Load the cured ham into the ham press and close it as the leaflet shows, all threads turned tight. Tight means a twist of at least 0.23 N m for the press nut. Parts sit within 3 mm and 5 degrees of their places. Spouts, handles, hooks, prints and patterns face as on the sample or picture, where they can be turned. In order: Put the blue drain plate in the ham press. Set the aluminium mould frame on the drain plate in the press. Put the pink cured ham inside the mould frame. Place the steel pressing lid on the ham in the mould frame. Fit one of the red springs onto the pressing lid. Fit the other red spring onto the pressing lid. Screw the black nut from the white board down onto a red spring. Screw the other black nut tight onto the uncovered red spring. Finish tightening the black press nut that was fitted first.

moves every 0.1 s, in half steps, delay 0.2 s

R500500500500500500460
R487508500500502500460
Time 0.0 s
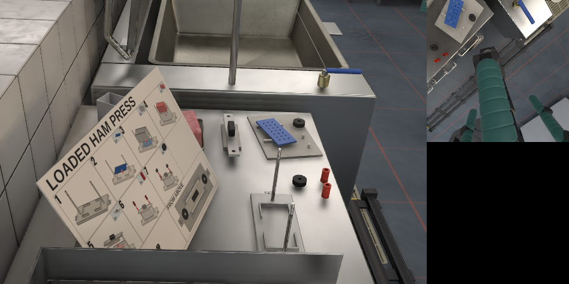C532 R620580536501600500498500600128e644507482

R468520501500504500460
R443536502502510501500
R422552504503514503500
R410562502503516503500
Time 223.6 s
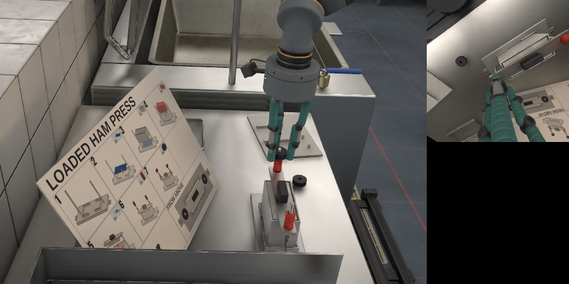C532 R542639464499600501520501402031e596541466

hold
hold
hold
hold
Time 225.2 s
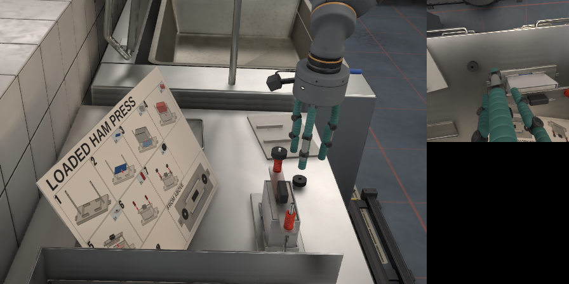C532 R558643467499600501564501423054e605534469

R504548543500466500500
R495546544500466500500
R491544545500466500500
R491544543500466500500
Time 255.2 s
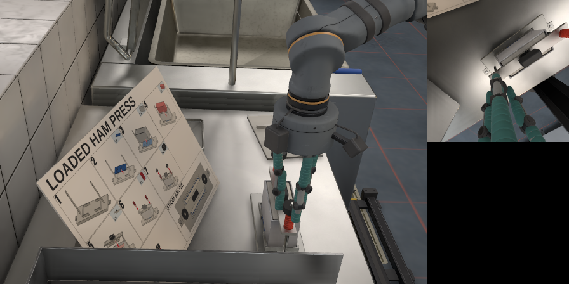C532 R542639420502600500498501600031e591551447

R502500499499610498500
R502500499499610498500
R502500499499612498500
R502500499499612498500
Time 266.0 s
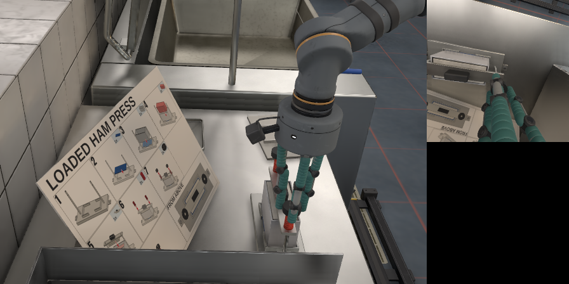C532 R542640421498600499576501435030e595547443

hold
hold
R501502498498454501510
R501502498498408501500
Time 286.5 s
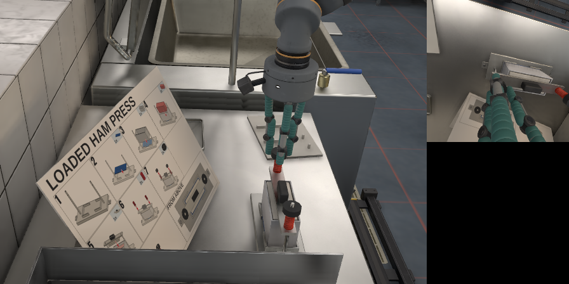C532 R542639464501600500582499442030e594541470

R499500502500536500500
R499500502500536500500
R500500500500498500500
hold
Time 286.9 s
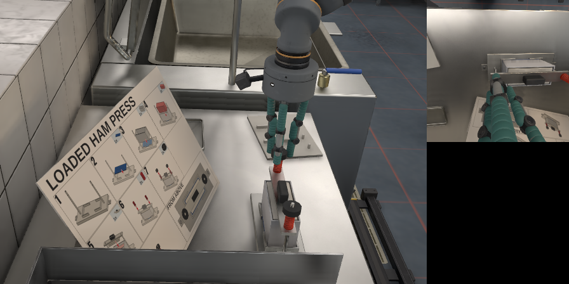C532 R542639464501600500566500425030e594541469

hold
hold
hold
R500500500500532500500
R500500500500560500500
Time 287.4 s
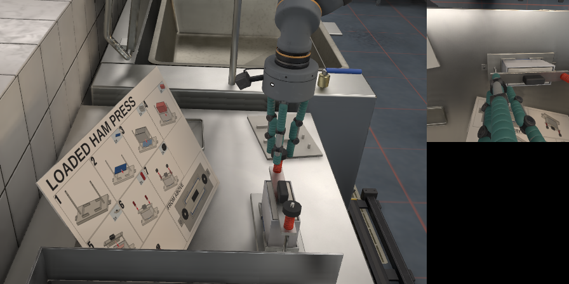C532 R542639464501600500568500427030e595541469

R500500500500548500500
hold
hold
R501500498
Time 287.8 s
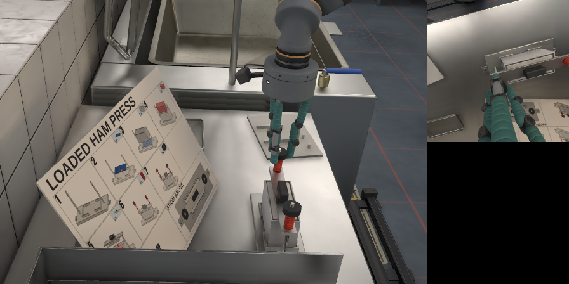C532 R542639464500600500548500412030e595541468

R501500498500506500524
hold
hold
hold
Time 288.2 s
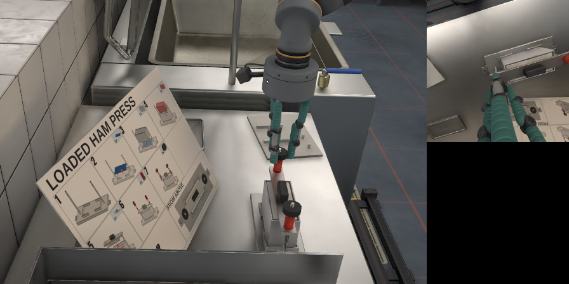C532 R542639464500600500545500411034e595541468

hold
hold
R500498500
R500484500
R502464501
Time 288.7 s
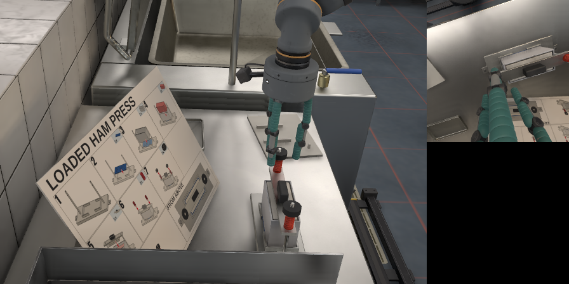C532 R542639464500600500544500410054e595541468

R511442499
R523426501
R535422502
R541428502
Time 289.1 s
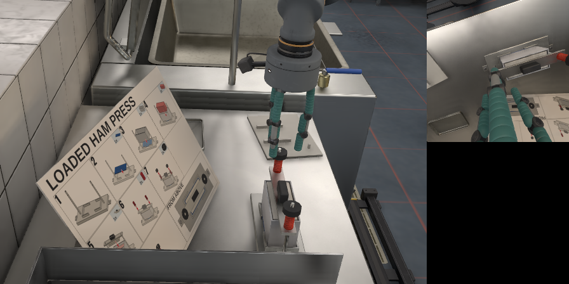C532 R543632464500600500544500410054e598539468

R535444500
R525462501
R513482500
hold
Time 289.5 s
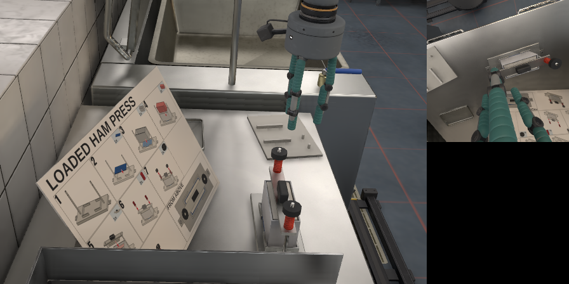C532 R550617464499600500544500410054e608532469

R500502500499500498500
hold
hold
hold
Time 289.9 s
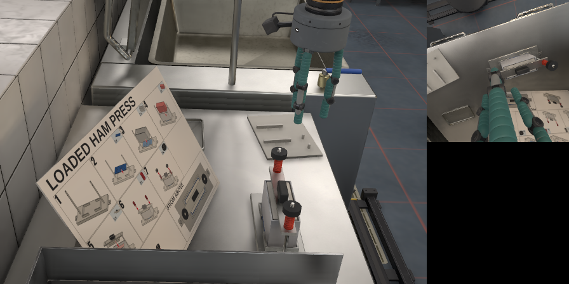C532 R552614464500600500544500410054e609532469

hold
hold
hold
hold
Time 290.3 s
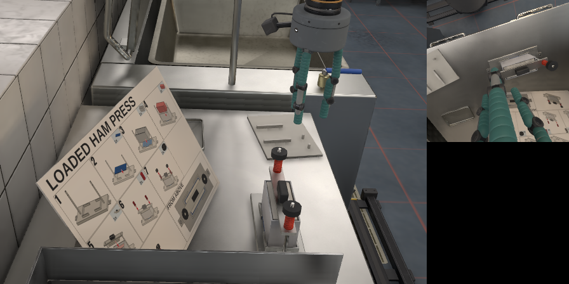C532 R552614464501600500544499410054e609532470

hold
hold
hold
hold
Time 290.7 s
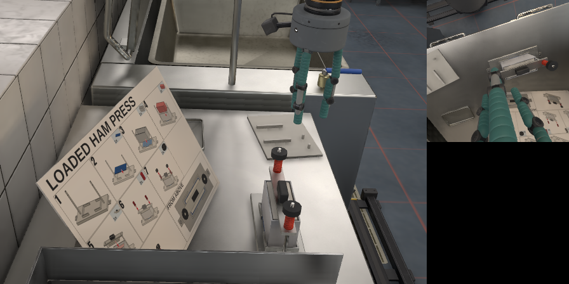C532 R552615464501600500544499410054e609532470

done
